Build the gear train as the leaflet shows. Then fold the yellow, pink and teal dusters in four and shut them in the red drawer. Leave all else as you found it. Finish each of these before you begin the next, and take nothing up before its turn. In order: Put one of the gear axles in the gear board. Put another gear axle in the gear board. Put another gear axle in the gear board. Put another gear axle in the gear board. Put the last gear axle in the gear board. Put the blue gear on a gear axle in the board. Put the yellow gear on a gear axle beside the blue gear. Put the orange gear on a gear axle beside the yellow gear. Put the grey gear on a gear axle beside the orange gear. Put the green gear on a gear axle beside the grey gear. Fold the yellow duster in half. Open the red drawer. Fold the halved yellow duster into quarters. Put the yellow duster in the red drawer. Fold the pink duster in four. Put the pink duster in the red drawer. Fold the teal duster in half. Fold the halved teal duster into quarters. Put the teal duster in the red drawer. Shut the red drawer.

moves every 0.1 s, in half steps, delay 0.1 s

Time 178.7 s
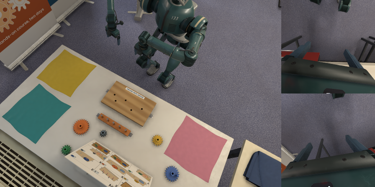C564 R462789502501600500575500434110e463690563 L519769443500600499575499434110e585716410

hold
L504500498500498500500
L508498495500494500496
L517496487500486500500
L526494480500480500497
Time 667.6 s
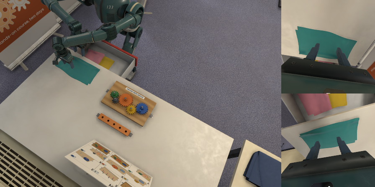C564 R407764447490598483586500449056e362704511 L394764420500600500414500551056e464707445

R498506500e500494502 L500506502
R498512500498498500500 L502512504500498500500
R498522498496498502500 L504524506
R498534498496498504500 L506534506502496500500
R498544496494496504500 L507544509504496498500
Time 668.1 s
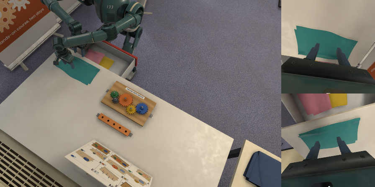C564 R407767446489598481587500450056e361704511 L394767421500600500414500550056e465708444

R498550496492496503500 L509550511502496498500
R498550498494496504500 L507550513502496500500
R498546498496496504500 L507546511502496500500
R500540498496498502500 L506540506
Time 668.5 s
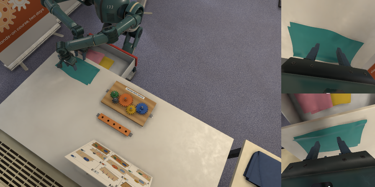C564 R406776446487596477588500452056e360708510 L395777423500600502412499548056e467711442

R500536498 L502534504
R500526500 L500526502
R500520500 L500520500
R498512500 L500514500
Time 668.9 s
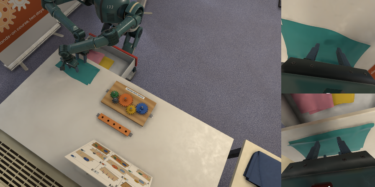C564 R407784446487596475588500453056e360711509 L396784424501600503412499547056e467714441

R500508500 L500510500
R500504500
hold
hold
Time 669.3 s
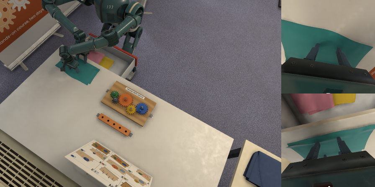C564 R406786446487596475588500453056e360712509 L396786424501600503412499547056e467716441

R500502500 L500500500
R500504500 L500502500
R500506500 L500506500
R500508500 L500510500
R500508500 L500510500
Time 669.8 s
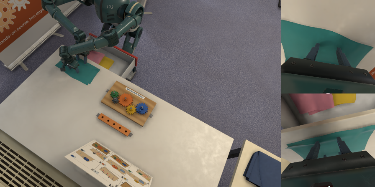C564 R406787446487596475588500453056e360713509 L396787424500600502412499547056e467716441

R500510500 L500508500500500498500
R498510500 L500508500
R498508500 L500508500
R498506500 L500508500
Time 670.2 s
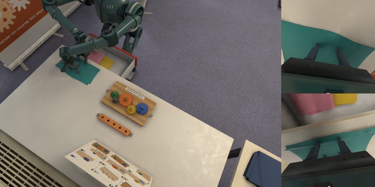C564 R406789446487596475588500453056e360714508 L396789424501600503412500547056e466717441

R500504500
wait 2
R500504500
R500506500500500500494 L500506500500500500495
hold
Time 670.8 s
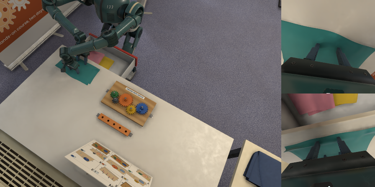C564 R406789446487596475588500453056e360714508 L396789424502600502412500547056e466717441

hold
hold
R500506500500500500497 L500506502502500500495
hold
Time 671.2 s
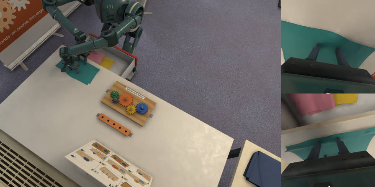C564 R406789446487596475588500453051e360714508 L396789424502600502412501547051e466717441

hold
hold
R500506500500500498494 L500506500500500500496
hold
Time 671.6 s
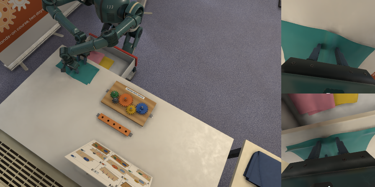C564 R406789446486596474588500453048e360714508 L396789424502600502412501547047e466717441

hold
L498506500502500500500
R500506500500500500497 L498506500502500500496
hold
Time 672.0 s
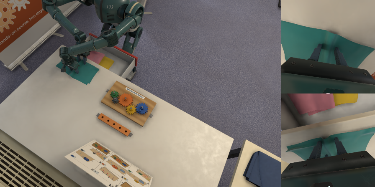C564 R406789446487596474588500453040e360714508 L396789424502600502411501547039e466717441

L500506502
hold
hold
R500506500500500498494 L500506500502500500494
hold
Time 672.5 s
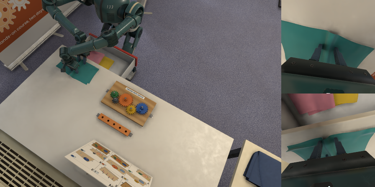C564 R406789446486596474588500453035e360714508 L396789424502600502412501547035e466717441

hold
hold
R500506500502500500496 L500506502500500500496
hold
hold
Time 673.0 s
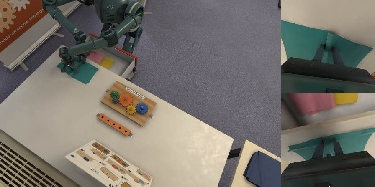C564 R406789446486596474588500453030e360714508 L396789424502600502411501546030e466717441

hold
R500506500500500498495 L500506500502500500495
hold
hold
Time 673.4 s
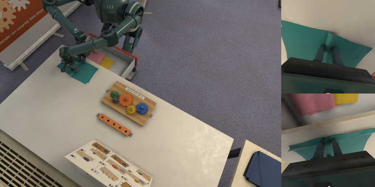C564 R406789446487596475588500453025e360714508 L396789424502600502411500546025e466717441

hold
R500506500500500500495 L500506500500500500496
hold
hold
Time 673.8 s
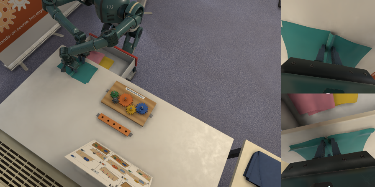C564 R406789446487596474588500453021e360714508 L396789424501600502411500546021e466717441

hold
R500506500500500500495 L500506500502500500494
hold
hold
hold
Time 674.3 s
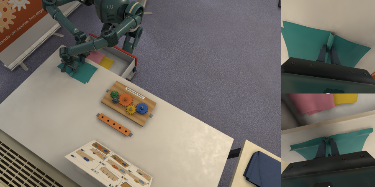C564 R406789446487596474588500453016e360714508 L396789424501600502411500546015e466717441

R500506500502500500495 L500506500500500500496
hold
hold
R498506502
R498506502500500500494 L500506500500500500493
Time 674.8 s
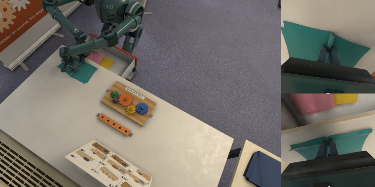C564 R407789445487596474588500453012e360714508 L396789424501600502411500546013e466717441

R498506502500500500494 L500506500502500500493
L500506500502500500495
L500506500500500500495
L500506500500500498495
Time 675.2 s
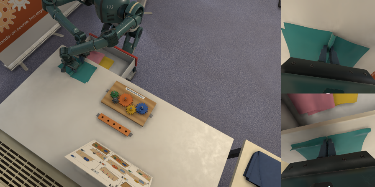C564 R406789445487596474588500453004e360714508 L396789424501600502411500546011e466717441

hold
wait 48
R500504500 L500502500
R500500500 L500500500
R500492502 L500492500
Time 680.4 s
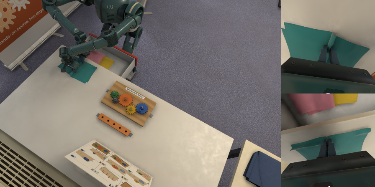C564 R406789445487596474588500453004e360714508 L396789424502600502411501546011e466717441

R500484502 L500484500
R500478500 L500478500
R500476500 L500476500500500502500
R500472500 L500472500
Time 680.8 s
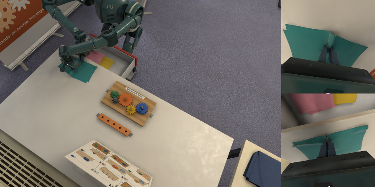C564 R406786446487596474588500453004e360712509 L396787424502600503411501546011e466716441

R502468500 L500470500e500480504
R500468500 L500470500
R500468500 L500468500
R500466500 L502466500
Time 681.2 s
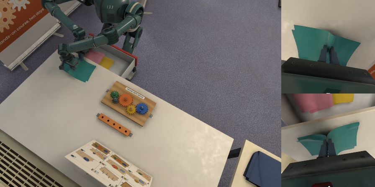C564 R406780446486596474588500453004e360710510 L396780424501600503411500546011e467712442

R500464500 L500464500
R500464502 L500466500
R500466502e504478506 L500466500
R500470500 L500470500
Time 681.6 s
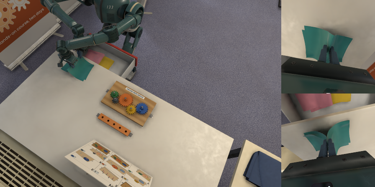C564 R406773446487596474588500453004e360706511 L396773424501600503411500546011e467709443

R500474500 L500474500
R500480500 L500482500
R500488500 L500488500
hold
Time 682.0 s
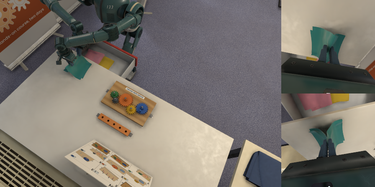C564 R406767446486596474588500453004e360703512 L396768424501600503411500546011e467706443

hold
R500500500
hold
L500500500
R500496500 L500496500
R500490500 L500490500
R500480500 L500480500
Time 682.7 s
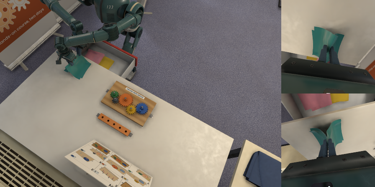C564 R406766446486596474588500453004e361703512 L396767424501600503411500546011e467706444

R500472500 L500472500498502500500
R500464500 L500466500
R500460502 L500460500498500502500
R502458502 L500458500
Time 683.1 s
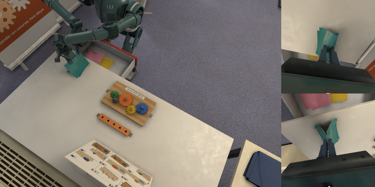C564 R406761446486596474588500453004e361700513 L396761424501600502412500547011e467704445

R504460502 L502460500498500502500
R508464507 L506464504
R511468511 L511468511496502502500
R519474519 L519474519494502502500
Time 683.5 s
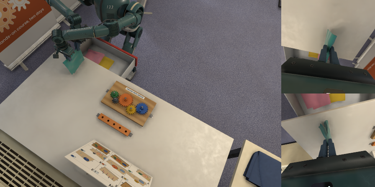C564 R407752446486596474588500453004e362697514 L396753425500600501412499547011e469700446

R526480524500502500500 L524480526494502502500
R532486529 L528486530496502502500
R534490531500502500500 L532490531496502502500
R536494533500502500500e514480503 L534494531496502504500e544474497
